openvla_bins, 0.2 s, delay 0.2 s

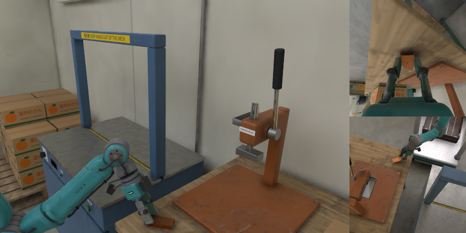R -77 314 815, 42 89 20, 24 -32 91, 32. Camera 602, 1 -94 -34

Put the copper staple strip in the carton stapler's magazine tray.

141 93 125 130 116 113 0
